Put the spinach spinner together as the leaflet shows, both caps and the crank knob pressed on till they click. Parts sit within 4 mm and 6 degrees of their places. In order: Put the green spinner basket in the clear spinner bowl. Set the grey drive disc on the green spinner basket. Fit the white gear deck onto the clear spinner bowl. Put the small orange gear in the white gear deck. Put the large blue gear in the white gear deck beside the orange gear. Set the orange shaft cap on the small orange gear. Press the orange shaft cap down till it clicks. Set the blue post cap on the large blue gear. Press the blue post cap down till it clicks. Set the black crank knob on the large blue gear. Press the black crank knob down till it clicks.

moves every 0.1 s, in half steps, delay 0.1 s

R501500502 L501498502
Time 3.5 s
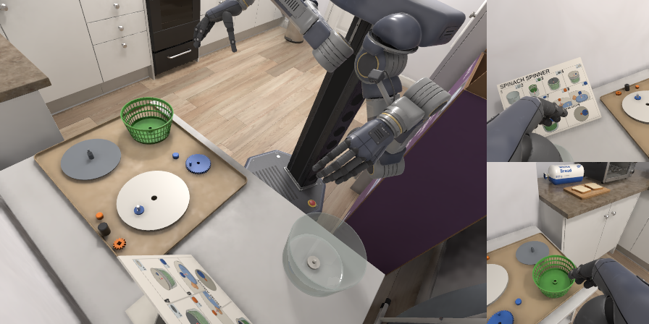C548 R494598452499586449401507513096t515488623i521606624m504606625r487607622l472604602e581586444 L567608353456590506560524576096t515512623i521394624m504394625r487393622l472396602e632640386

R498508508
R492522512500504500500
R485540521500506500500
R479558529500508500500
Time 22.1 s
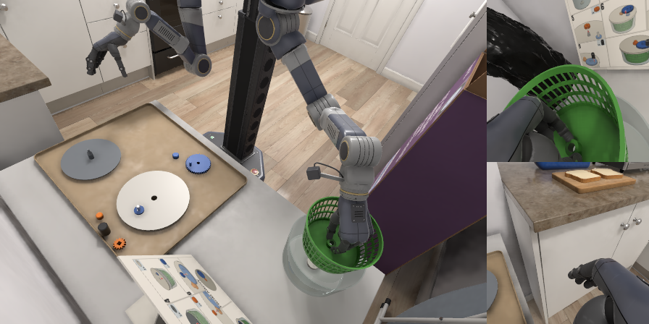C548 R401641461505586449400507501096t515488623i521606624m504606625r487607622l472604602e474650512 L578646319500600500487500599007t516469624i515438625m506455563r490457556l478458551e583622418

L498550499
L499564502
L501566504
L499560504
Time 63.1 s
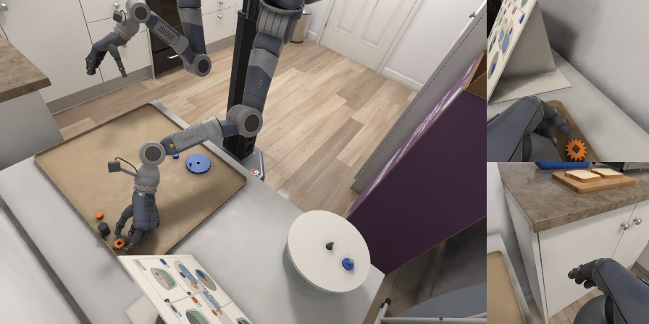C548 R401641461505586449400507501096t515488623i521606624m504606625r487607622l472604602e474650513 L446674325447574459439500579025t515481624i515425625m506457575r490460566l479461559e522635413

L497504497
hold
hold
Lt499496500i500504500
Lt499488500i500512500
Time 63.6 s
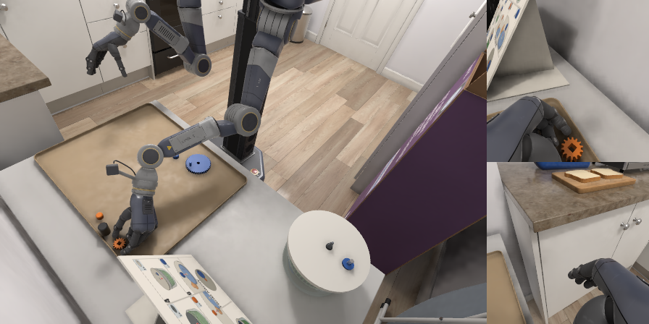C548 R401641462505586449400507501096t515488623i521606624m504606625r487607622l472604602e474650513 L445676324446574459439500579024t516481624i515426625m506457575r490460566l479461559e520635412

hold
L501502502i500509500
Lt499495498i500506498m500500499
Lt500490497i501511497m500500497r500500497l500500498
Lt500486496i502514495l501500497
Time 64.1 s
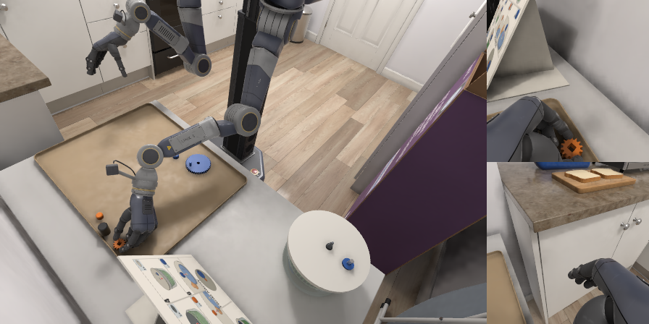C548 R401641461505586449400507501096t515488623i521606624m504606625r487607622l472604602e474650513 L445676324446574459439500579012t516472625i515434626m506456574r490460566l479461559e520634412

Lm500500497r500500497
Lt500485496i502514496m500500497r500500497l501499498
Lm500500497l501500498
Lt500486496m500500497r500500497l500500498
L501500502
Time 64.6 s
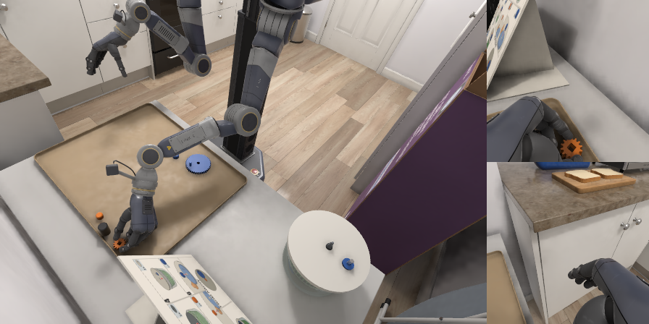C548 R401641461505586449400507501096t515488623i521606624m504606625r487607622l472604602e474650513 L445676324446574459439500579011t516471624i515435625m506456569r490460561l479460555e520634412

L501490502m500500497r500499497l500500498
L501476502
L501456502t500490498i501510498m500500497r500499498l500499498
L504438501t500494499i501507499m500500497r500499498e510492488
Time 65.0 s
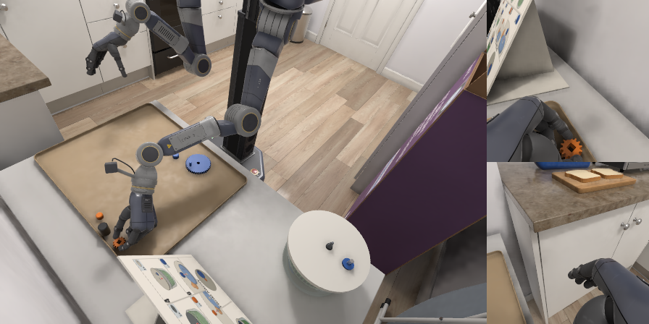C548 R401641461505586449400507501096t515488623i521606624m504606625r487607622l472604602e474650513 L445671324447574459439500579011t515471624i515435625m506456566r490459558l479460553e521635412

L521428500500502500500i501507498m500499498r500499499l500499499e522496488
L542426500500504500500m500499500l500499500e535506496
L565430500500506500500t501492498e547514504
L579432501500506500500t501491498i501509498e554514508
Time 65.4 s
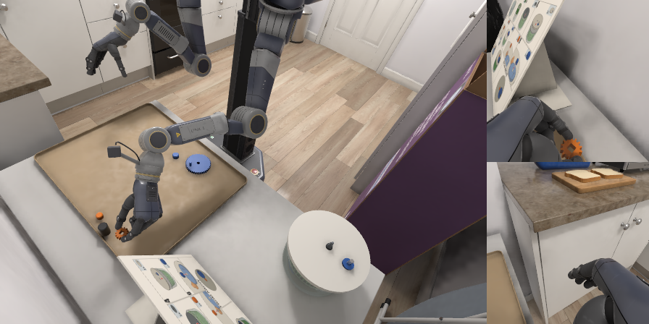C548 R401641461505586449400507501096t515488623i521606624m504606625r487607622l472604602e474650513 L452657324446574460441500581012t515472625i515435625m507455564r490458557l478459552e525635411

L585434500500506500500t501489497i501510497m500500499r499499500
L588434499500508500500t501488497i502512497r499499499l500500499
L590438500500508500500t501487496i502513496
L592442498500506500500t501488497i502512497
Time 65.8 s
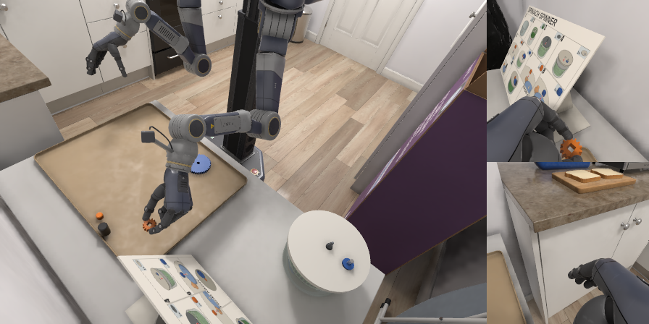C548 R401641461505586449400507501096t515488623i521606624m504606625r487607622l472604602e474650513 L471643323444574463445500584011t516472624i515435625m507455563r490457557l478459552e537638413

L596450499500506500500t501490497i502510497m500500499
L601460499500508500500t501494499i501507499e549502510
L605476498500510500500m500500501r500500501l501500501e551504517
L607488498500510500500e547508524
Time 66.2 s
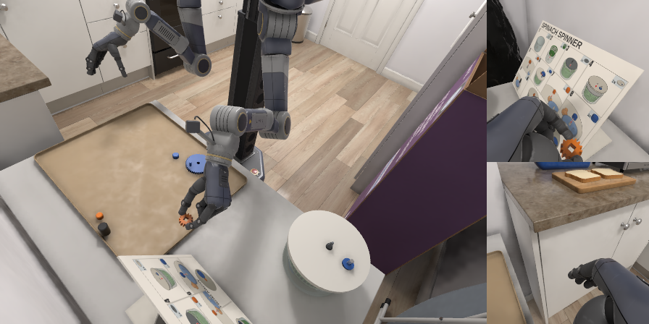C548 R401641461505586449400507501096t515488623i521606624m504606625r487607622l472604602e474650513 L496633323442574467451500587012t516472624i515435626m507455563r489457556l478459551e550639417

L608494501500508500500i501507498m500500502e540508527
L608498501500508500500e539504524
L609500499500508500500
L609498499500506500500
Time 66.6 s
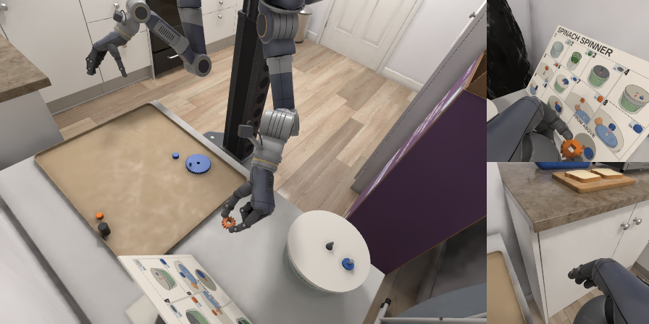C548 R401641461505586449400507501096t515488623i521606624m504606625r487607622l472604602e474650512 L517632322440574470456500590012t516472625i515435625m507455564r490457557l478459552e557641421

L609498499500506500500
L609498499501508498500
L609498499501508498500
L608498501500506500500t500493498r500500501e541482504
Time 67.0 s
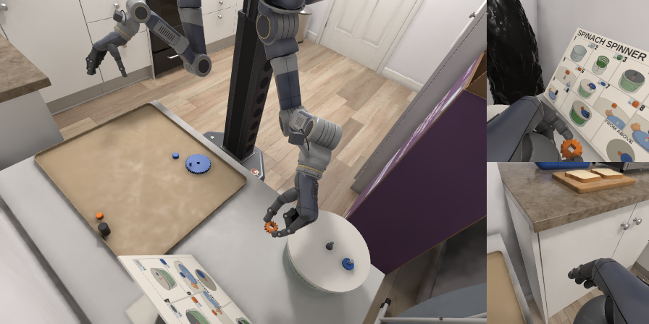C548 R401641461505586449400507501096t515488623i521606624m504606625r487607622l472604602e474650512 L544632321438574474461500592012t516472625i515435625m507455565r490457557l478459552e566639424

L608498501500506500500
L606500500498506499500
L598504500498506499500l500500501
L590510500500506500500
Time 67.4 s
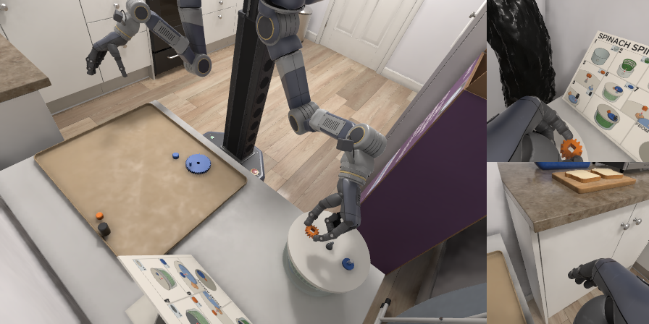C548 R401641461505586449400507501096t515488623i521606624m504606625r487607622l472604602e474650512 L565633321437574477465500594012t516472624i515435625m507455565r490458558l478459552e573635424

L579512501t501491498i501508498r500500499
L566514501t501490498i501509498m500500499l501500499
L549514502t501492498i501508498r500500498
L533510501t500493498i501507498r500500499
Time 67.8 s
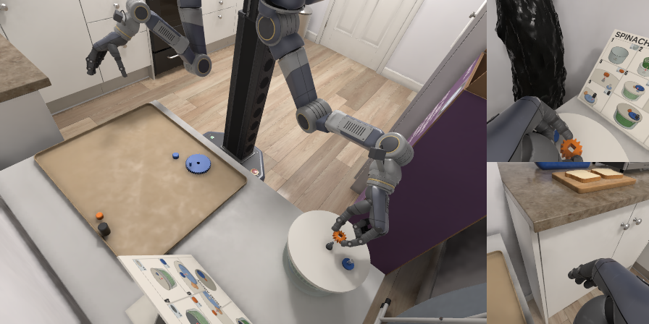C548 R401641461505586449400507501096t515488623i521606624m504606625r487607622l472604602e474650512 L581636320436574478467500595012t516472624i515435626m507455564r490458557l478459552e578630422

L516504503
Lt500493499m500500501
L499498502r500500501l500500501
Li501506499
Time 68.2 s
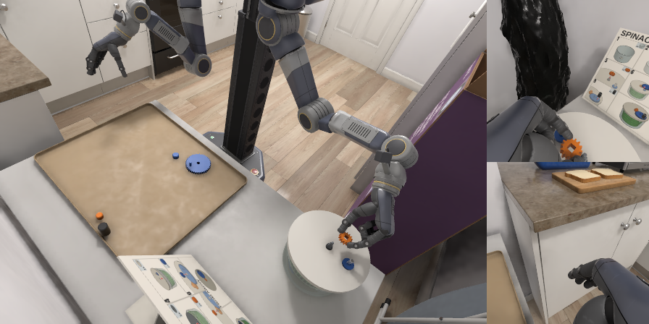C548 R401641461505586449400507501096t515488623i521606624m504606625r487607622l472604602e474650512 L584637320436574478467500595012t516472624i515435625m507455564r490458557l479459552e580629422

hold
L489500501
L477504499498498499500
L471506500498496499500
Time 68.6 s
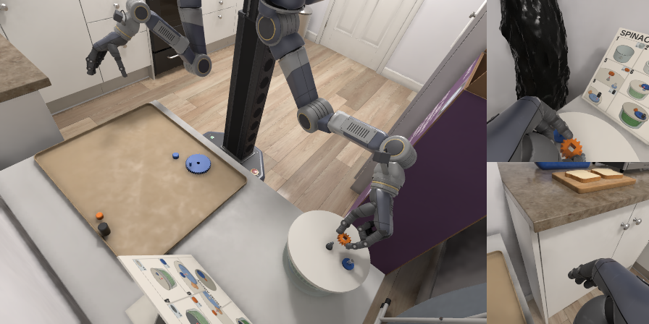C548 R401641461505586449400507501096t515488623i521606624m504606625r487607622l472604602e474650512 L583638320437574478467500594012t516472625i515434626m507455564r490458558l478459553e579630422

L475506501500496500500e493512508
L484508499
L494510500
L498510501
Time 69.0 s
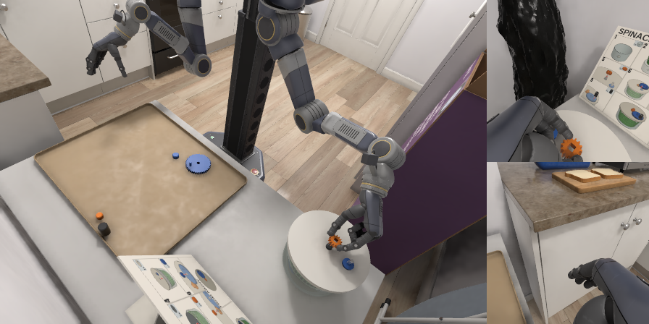C548 R401641461505586449400507501096t515488623i521606624m504606625r487607622l472604602e474650512 L578640319437574476465500594012t516472625i515434626m507455564r490458558l478459553e577632424

L499510502
L499512504
L499516504
L501518502
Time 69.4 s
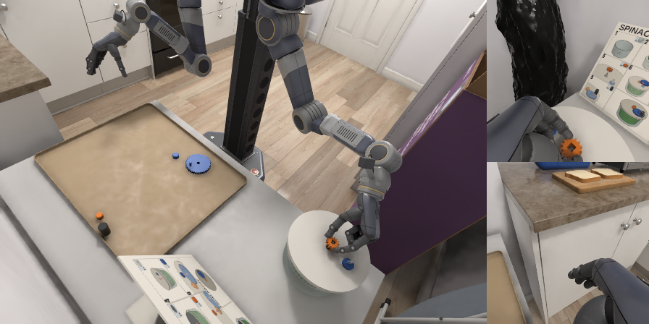C548 R401641461505586449400507501096t515488623i521606624m504606625r487607622l472604602e474650512 L578643319437574476465500594012t516472625i515434626m507455564r490458558l478459553e576633424

L501516502
L499508502
hold
hold
Lt500497499i500504499
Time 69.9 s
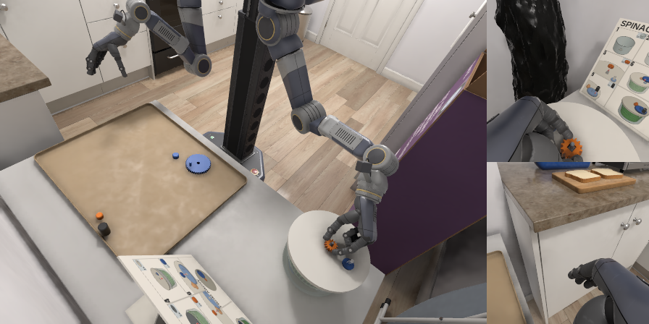C548 R401641461505586449400507501096t515488623i521606624m504606625r487607622l472604602e474650512 L578646319437574476465500594012t516472625i515434626m507455564r490458558l478459553e575634425

Lt500501500i500501500
Lt500502500i500498500
Lt500503500i500497500
Lt500503500i500496500
Lt500506500i500494500m500501502r500500502l500500501
